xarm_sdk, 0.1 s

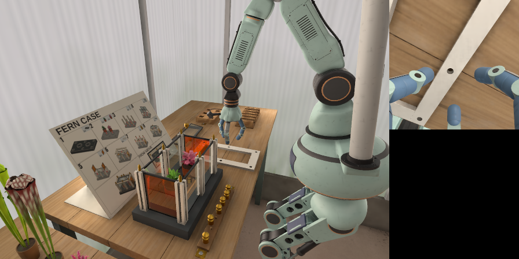R 315 8 54, -1 0 -100, 0 -100 0, 56, tips 0 -36 147, 31 18 147, -31 18 147. Base. Camera 99 879 504, 37 -83 -42, -92 -40 -2
arm.set_servo_cartesian([315.5, 8.4, 54.5, 180.0, 0.4, 0.0])
arm.set_gripper_position(333)
arm.move_thumb(0.0, -35.8, 146.9)
arm.move_index(31.1, 17.9, 146.6)
arm.move_middle(-31.0, 17.8, 146.7)
base.move(0.0, 0.0, 0.0)

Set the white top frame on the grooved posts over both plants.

arm.set_servo_cartesian([315.3, 8.6, 51.4, 179.8, 0.3, 0.0])
arm.set_gripper_position(332)
arm.move_thumb(0.0, -35.9, 146.9)
arm.move_index(30.9, 18.4, 146.5)
arm.move_middle(-31.4, 18.3, 146.6)
base.move(-0.1, 0.0, 0.0)
